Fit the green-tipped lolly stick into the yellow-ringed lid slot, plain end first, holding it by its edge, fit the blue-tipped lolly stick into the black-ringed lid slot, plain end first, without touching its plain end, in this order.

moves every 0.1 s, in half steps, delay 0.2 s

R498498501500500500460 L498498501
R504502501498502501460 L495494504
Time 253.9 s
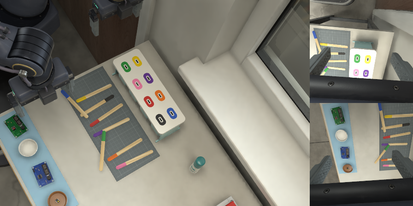C567 R465735346500600500584500554110e389667362 L504744406500600501584500554110e466661470

R513510502496506499460 L491490511
R530526501489514499460 L482480523
R548542499483522499460 L474468536
R565560497478528497460 L468456549
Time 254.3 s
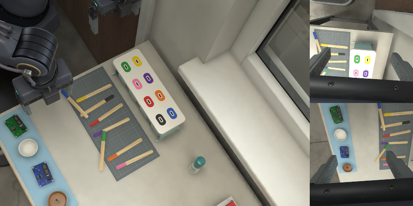C567 R469738346500600497587502550074e393668363 L502742408500600501584500554110e464661472

R573574497473534494462 L462448557
R570584495470536493500 L459446560
R568590494470536491500 L458444563
R561594492472534491500 L461448560
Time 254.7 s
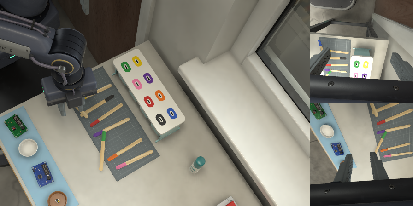C567 R483752345499598479596507528022e409674369 L495732419500600500584500554110e454665485

R554600492473534488500 L465452552
R545596495477528489500 L473464539
R537590496482520489500 L479476526
R526580495487514494500 L486486515
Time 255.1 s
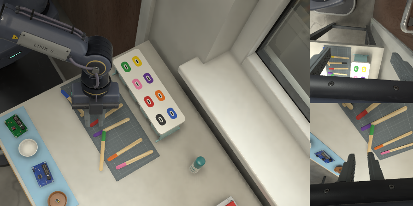C567 R495772344498592462600504504022e425687378 L489723429500600500584500554110e446670495

R516564497492508496500
R508544497497504497500
R500522500
R498510501
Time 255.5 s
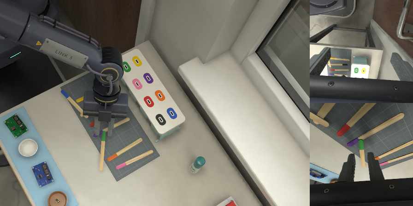C567 R499786343498590456600501497022e432696381 L488721431500600501584500554110e445671496

hold
hold
hold
hold
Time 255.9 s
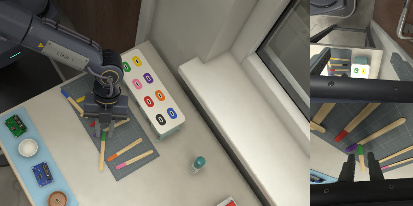C567 R499788343498590456600500497022e433697381 L488721431500600501584500554110e445671496

hold
R496496501 L496498501
hold
L494496500
R496498499 L496498499
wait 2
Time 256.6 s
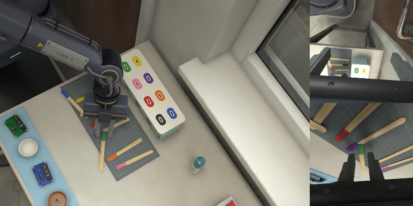C567 R499787344498590456600500497022e432696381 L487721431500600501584500554110e445671496

R498500501
R500504500
R500508500
R500508500
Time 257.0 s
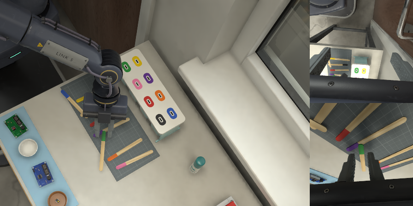C567 R499788343498590456600500497022e432696381 L487721431500600501584500554110e445671496

R497508499
R497506499 L496498501
R497506499
R498504501
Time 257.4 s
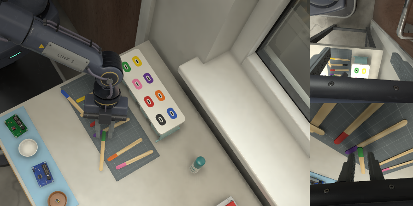C567 R499790343498590456600500496022e433698381 L487721431500600501584500554110e445671496

R498504501
R498504501
R498504501
R498504501
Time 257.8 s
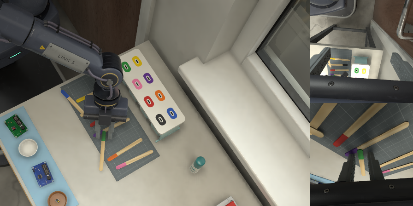C567 R499791343498590456600500497022e433698381 L487721431500600501584500554110e445671496

R498498501
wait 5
R496498499500500500478
hold
hold
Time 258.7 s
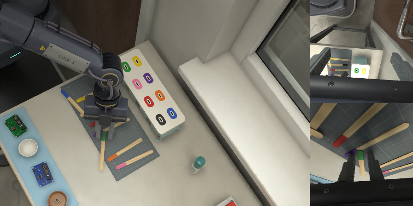C567 R499791343498590456600500497022e434698381 L487721431500600501584500554110e445671496

R498498501
hold
hold
hold
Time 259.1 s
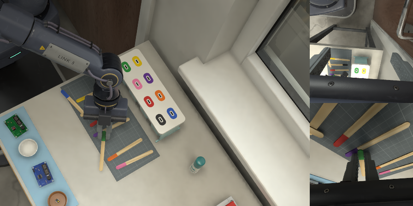C567 R499791343498590456600500496009e434698381 L487721431500600501584500554110e445671496

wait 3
R499486503499500498500
R499472504501502496500
R500446513507504489500
R503426522513508483500
R508410537521516470500
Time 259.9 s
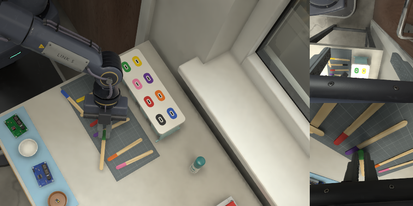C567 R499788344500590457600498496009e431695381 L487721431500600501584500554110e445671496

R515404550531522460500
R518408559540526455500
R524414566547528452500
R526424571552530453500
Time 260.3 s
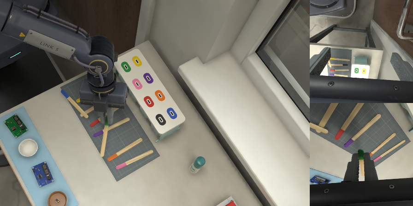C567 R502770352517594472596478482009e419681378 L487721431500600501584500554110e445671496

R526434571557528456500
R527440575560528459500
R529448573561526463500
R530454576566524465500
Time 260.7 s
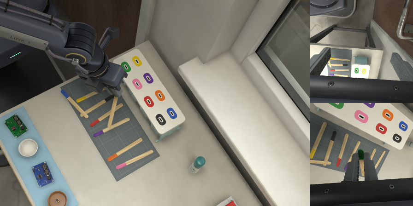C567 R507755366544590500579462452009e408673371 L487721431500600501584500554110e445671496

R529462573568520469500
R527472569568516475500
R526482565566514478500
R520494554556510483500
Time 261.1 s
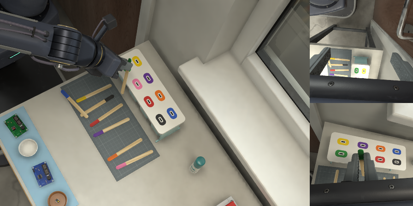C567 R514746382565570529560475424009e403675359 L487721431500600501584500554110e445671496

R516502541542506488500
R509506527527502491500
R504506513513500496500
hold
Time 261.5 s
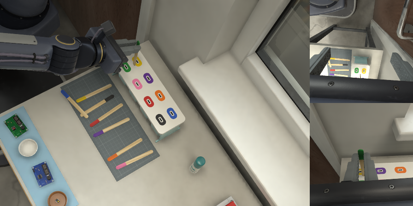C567 R518745392574549546553498416009e405686346 L487721431500600501584500554110e445671496

R499500503
hold
hold
R498500501
R498504501
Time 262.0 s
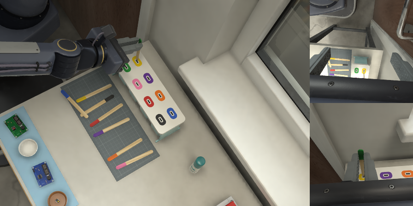C567 R519746393574547547554500416009e406688344 L487721431500600501584500554110e445671496

R498506501
R498506501
R498504501
R496506501
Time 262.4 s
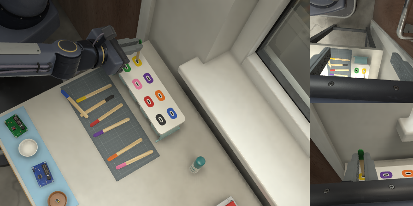C567 R519747393574547547554500416009e406688344 L487721431500600501584500554110e445671496

R496506501
R496504501
R498502501
R498502501
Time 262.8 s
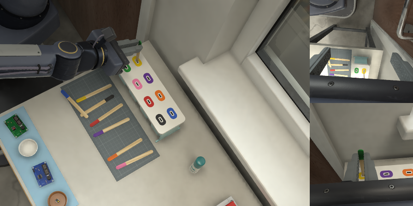C567 R519748393574547547554500416009e407689343 L487721431500600501584500554110e445671496

R498502501
hold
hold
hold
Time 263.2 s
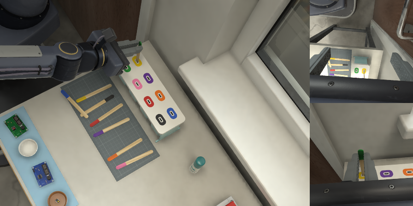C567 R519749393574547547554500416009e407690343 L487721431500600501584500554110e445671496

R496506501
R496516501
R496534501
R496546499
R496554499
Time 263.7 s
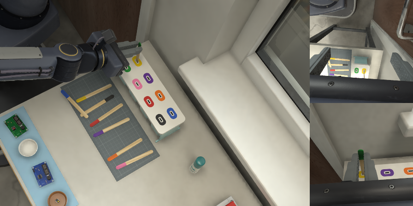C567 R519751393574547547554500416009e408691343 L487721431500600501584500554110e445671496

R498554501
R498550501
R496544501
R496528501
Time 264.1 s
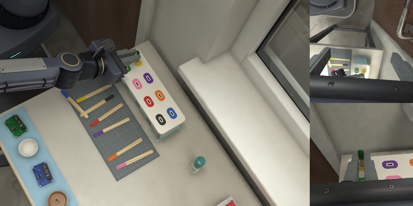C567 R519764393574547547554500416009e411701337 L487721431500600501584500554110e445671496

R498514501
R498504501
hold
hold
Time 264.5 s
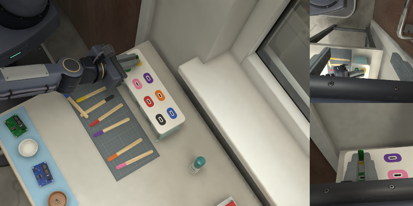C567 R519768393574547548554500416009e412705336 L487721431500600501584500554110e445671496

R496498499500500500513
hold
R498498501
hold
hold
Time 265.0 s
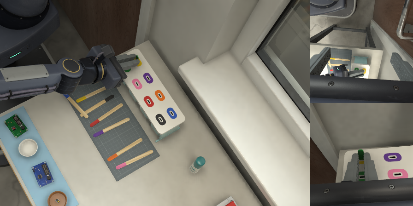C567 R519768393574547547554500416022e412705336 L487721431500600501584500554110e445671496

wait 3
R488492496497500499500
R478488491495500497500
R463482483484496497500
R453482480472492497500
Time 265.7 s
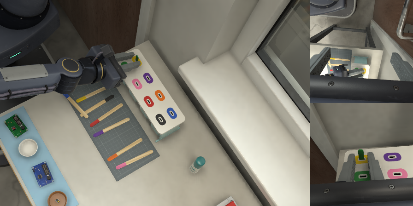C567 R517767392575547547554498416022e410703335 L487721431500600501584500554110e445671496

R447484480454488494500
R447492480441482494500
R450498483433478495500
R454502484430476498500
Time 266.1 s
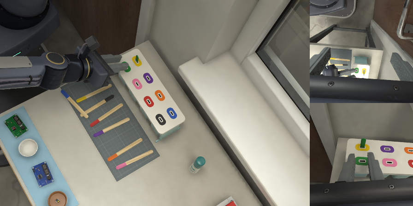C567 R508765388573557537560473425022e404689341 L487721431500600501584500554110e445671496

R459504486431474502500
R459506486430470505500
R459508486430468507500
R459510486432466510500
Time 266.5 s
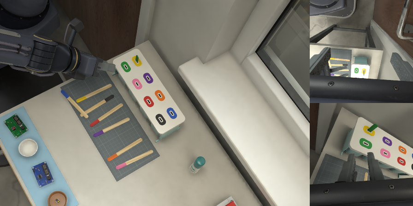C567 R499766384568571519571443459022e401673362 L487721431500600501584500554110e445671496

R462510487436466515500e500472606
R462512487437464519500
R461514486437462521500
R459516486439462525500
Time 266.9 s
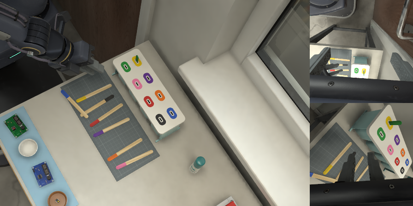C567 R492768382560580502580440500022e401667378 L487721431500600501584500554110e445671496

R458520487442460528500
R458524487446460529500
R454532484449462532500
R450538483455466530500
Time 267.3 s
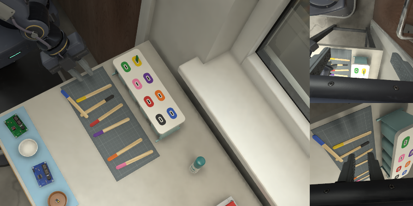C567 R483772379546586479581469549022e402666399 L487721431500600501584500554110e445671496

R450546483466474524500
R453552484479484518500
R462550487489492510500
R472544491
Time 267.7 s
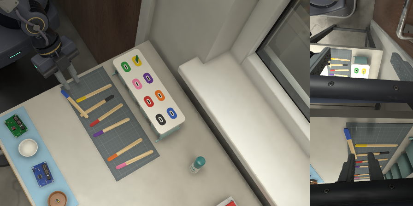C567 R475780376537587466573496568022e404669407 L487721431500600501584500554110e445671496

R484530495
R493518498
R497508499
hold
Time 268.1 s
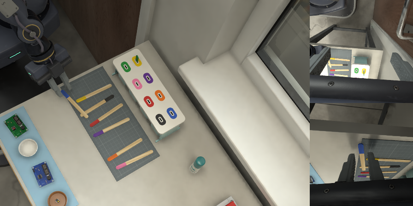C567 R470788374535586464572500570022e409673414 L487721431500600501584500554110e445671496

hold
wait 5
R500502500
R500506500
R499508498
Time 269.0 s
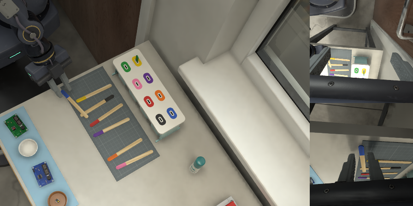C567 R470789374535587464572500570022e409674414 L487721431500600501584500554110e445671496

R499508498
R500508500
R500506500
R498504501
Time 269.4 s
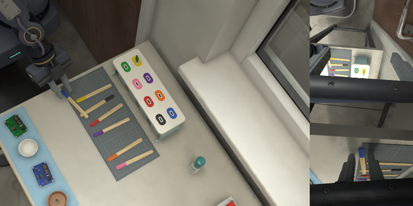C567 R471791374535587464572500570022e411675415 L487721431500600501584500554110e445671496

R497504499
R497504499
R497506499
R497500499
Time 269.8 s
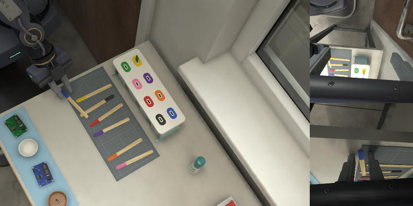C567 R471791374535586464572500570022e411676415 L487721431500600501584500554110e445671496

hold
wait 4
R500500500500500500478
hold
hold
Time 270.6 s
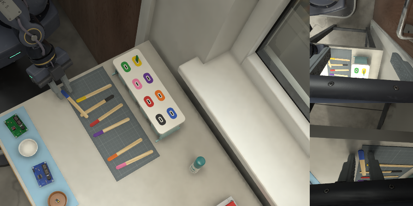C567 R470791374535587464572500570022e411676415 L487721431500600501584500554110e445671496

hold
hold
hold
hold
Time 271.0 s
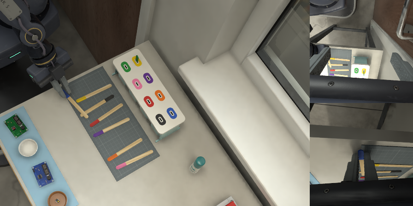C567 R471791374535587464572500570009e411676415 L487721431500600501584500554110e445671496

hold
R501488497502500499500
R507472496505504496500
R520450491513510489500
R533434487521518482500
R549424482536528475500
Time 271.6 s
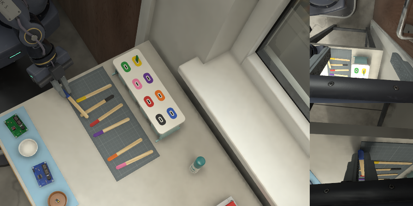C567 R472788374536587466573497568009e408672410 L487721431500600501584500554110e445671496

R562418477547538470500
R571422472554542467500
R576428470559544468500
R576436470562544471500
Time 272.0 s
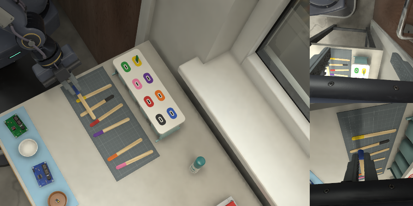C567 R483773370545587480583467546009e401666388 L487721431500600501584500554110e445671496

R576442470563542475500
R577448472566540478500
R577450472570538483500
R577454472571536487500
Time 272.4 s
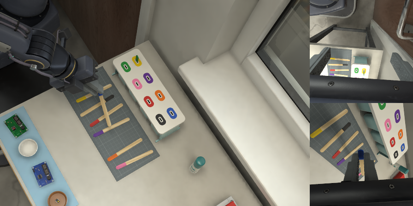C567 R497761364557582498582443505009e399668372 L487721431500600501584500554110e445671496

R579456471573536490500
R575462473572532495500
R573466473573530497500
R573472473574528500500
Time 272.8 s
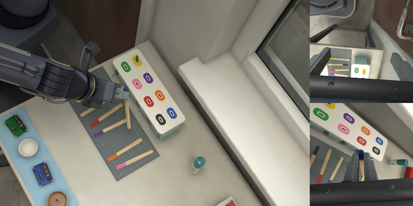C567 R515751357568570522570449450009e404680352 L487721431500600501584500554110e445671496

R568478477571524504500
R554488480559518506500
R541496484544512504500
R528500489528508501500
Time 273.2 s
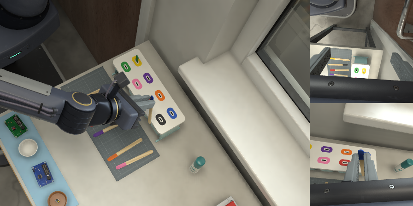C567 R530746352573555542558484420009e414696345 L487721431500600501584500554110e445671496

R515502495513504500500
R504500501504502501500
hold
hold
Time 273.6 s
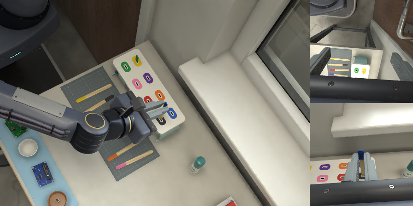C567 R535746350574548547554500416009e418702344 L487721431500600501584500554110e445671496

hold
hold
hold
R496498501
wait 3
R497502499
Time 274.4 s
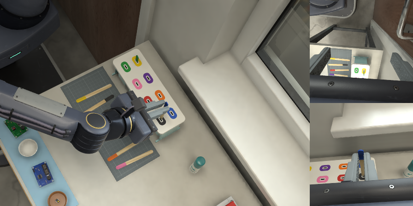C567 R535746350574548547554500416009e418702344 L487721431500600501584500554110e445671496

R497504499
R497506499
R498504501
R498504501
R498504501
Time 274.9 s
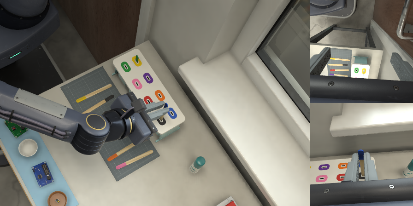C567 R536747350574548547554500416009e418702344 L487721431500600501584500554110e445671496

R498506501
R496506501
R496504501
hold
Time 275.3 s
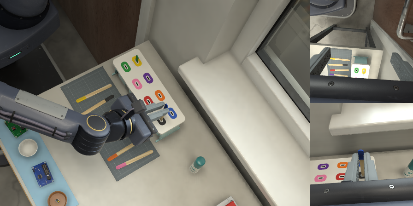C567 R536749350574548547554500416009e419703343 L487721431500600501584500554110e445671496

R498498501
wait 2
R496506501
R496516501
R498534501
